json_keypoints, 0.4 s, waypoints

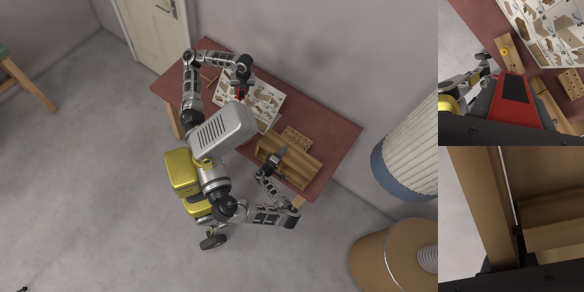R 483 32 169, 86 51 1, 1 0 -100, 18. L 325 308 400, -2 2 -100, 96 -29 -2, 42. Base. Camera -42 -480 1580, 13 41 -90, 95 -33 -2
{"right": {"points": [379.9, -28.5, 168.1, 483.2, 32.3, 187.7, 483.4, 32.4, 149.9]}, "left": {"points": [327.2, 305.6, 519.9, 354.8, 298.8, 399.3, 295.7, 316.7, 400.6]}, "base": [0.0, 0.0, 0.000]}

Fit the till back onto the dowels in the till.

{"right": {"points": [379.4, -30.4, 169.2, 482.1, 31.3, 195.4, 482.4, 31.4, 144.2]}, "left": {"points": [327.0, 305.5, 521.1, 349.8, 300.1, 400.6, 300.2, 315.1, 401.6]}}
